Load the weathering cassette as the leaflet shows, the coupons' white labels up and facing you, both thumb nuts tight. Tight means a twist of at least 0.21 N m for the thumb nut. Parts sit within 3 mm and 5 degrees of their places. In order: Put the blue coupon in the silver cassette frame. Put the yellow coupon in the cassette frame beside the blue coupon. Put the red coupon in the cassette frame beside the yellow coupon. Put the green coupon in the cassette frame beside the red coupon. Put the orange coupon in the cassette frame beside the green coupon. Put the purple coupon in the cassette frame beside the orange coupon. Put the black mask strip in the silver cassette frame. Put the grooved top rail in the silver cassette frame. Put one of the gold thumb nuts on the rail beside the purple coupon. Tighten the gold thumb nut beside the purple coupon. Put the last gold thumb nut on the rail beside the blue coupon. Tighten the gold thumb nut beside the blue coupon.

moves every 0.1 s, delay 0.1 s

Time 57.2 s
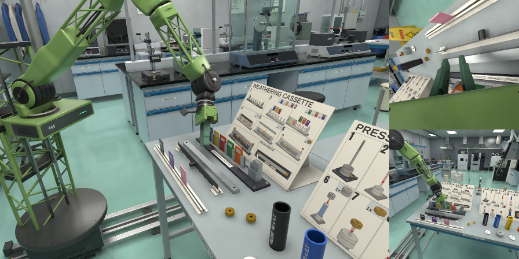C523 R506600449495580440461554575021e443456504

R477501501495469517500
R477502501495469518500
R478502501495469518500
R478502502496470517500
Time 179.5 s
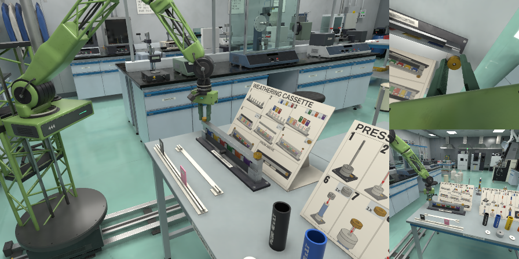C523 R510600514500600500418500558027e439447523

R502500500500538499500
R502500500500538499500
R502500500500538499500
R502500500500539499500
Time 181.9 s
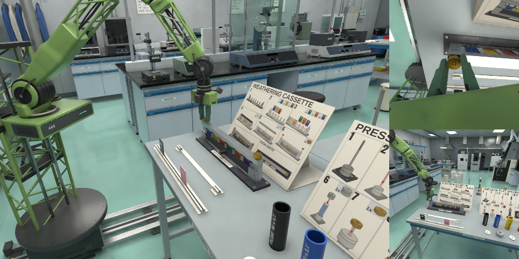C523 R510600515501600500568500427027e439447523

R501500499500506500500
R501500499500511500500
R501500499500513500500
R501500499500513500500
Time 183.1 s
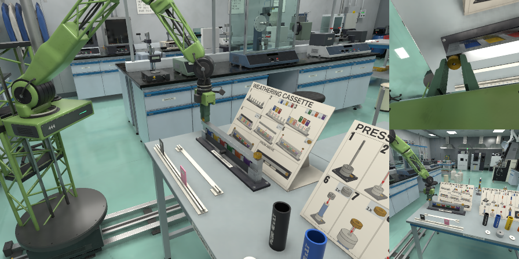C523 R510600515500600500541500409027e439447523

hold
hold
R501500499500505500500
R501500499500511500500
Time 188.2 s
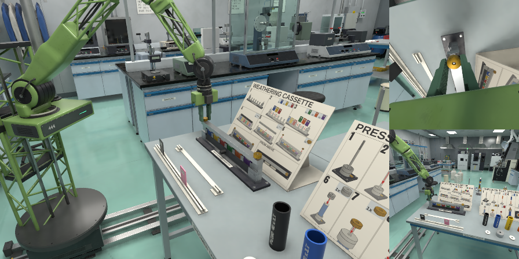C523 R510600514500600500588500548027e439447523

R501500500500513500500
R501500500500512500500
R501500500500507500500
hold
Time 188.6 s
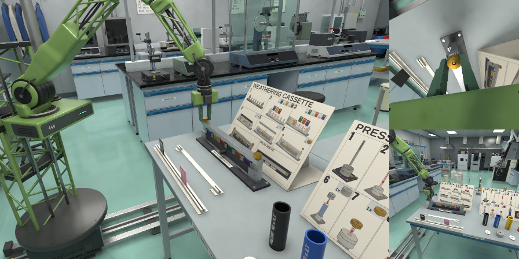C523 R510600514500600500595500533027e439447523

hold
R501500501500507500500
R501500501500512500500
R501500500500513499500
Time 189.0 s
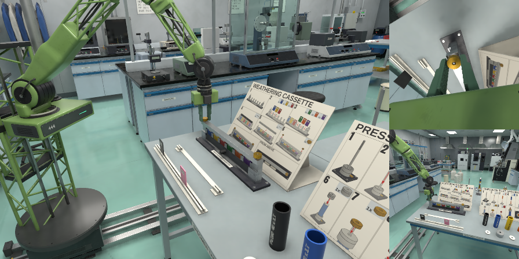C523 R510601514500600500596500528027e439447523

R501500500500513499500
hold
R501500501501503500500
hold
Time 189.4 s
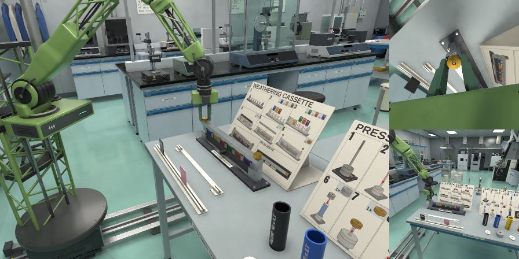C523 R510600514500600500599500513027e439447523

R501500500500501500500
hold
hold
R501500500500509500500
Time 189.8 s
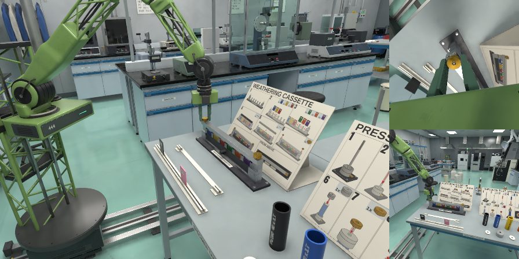C523 R510600514500600500599500512027e439447523

R501500500500518500500
R501500500500524500500
R501500501500527499500
R501500501500525499500
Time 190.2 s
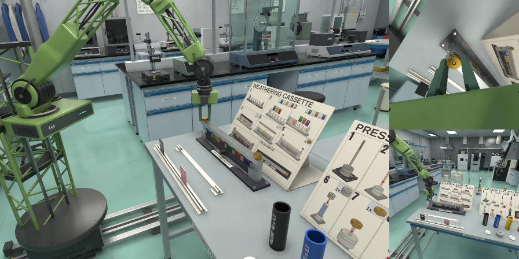C523 R510600514500600500599500489027e439447523

R501500500500521500500
R501500499500513500500
hold
hold
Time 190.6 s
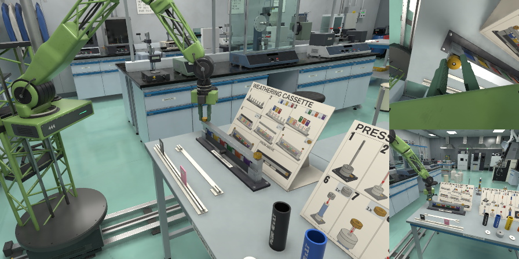C523 R510601515500600500592500461027e439447523

R501500500500501500515
hold
hold
hold
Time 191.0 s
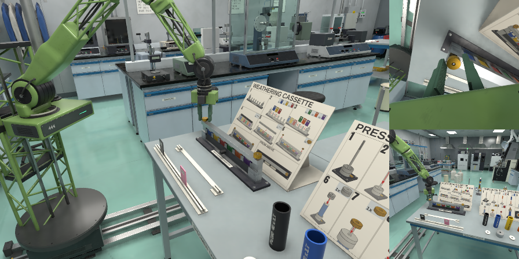C523 R510601515500600500592500460041e439447523

R500499500
R500496500
R500490500
R500479500
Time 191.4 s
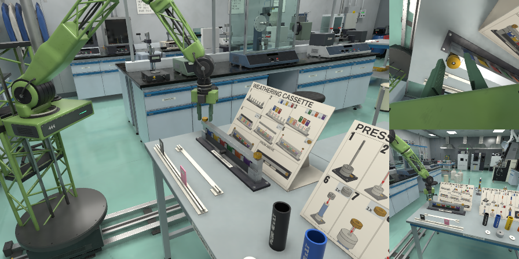C523 R510599515500600500592500460042e438446523

R500470500
R500468500
R500472500
R500482500
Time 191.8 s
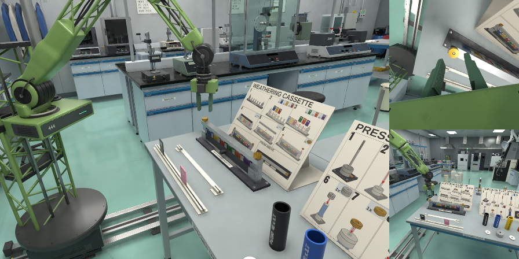C523 R510587515500600500592500460042e432440523

R500490500
hold
hold
hold
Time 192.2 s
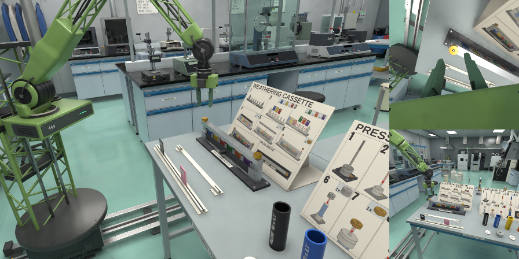C523 R510583515500600500592500460042e430437524

hold
hold
hold
hold
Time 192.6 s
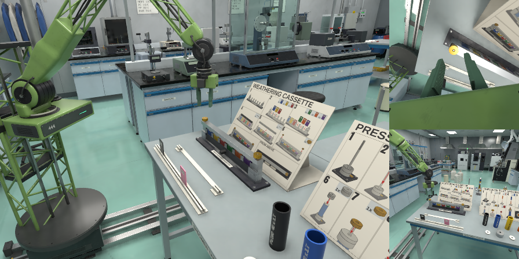C523 R510583515500600500592500460042e430437524

hold
hold
hold
hold
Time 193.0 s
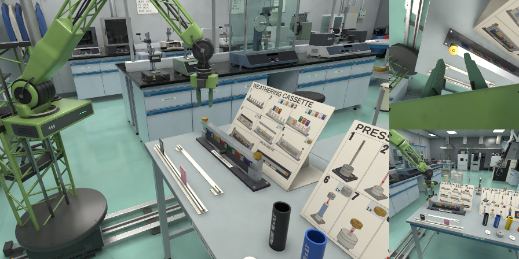C523 R510583515500600500592500460042e430437524

done
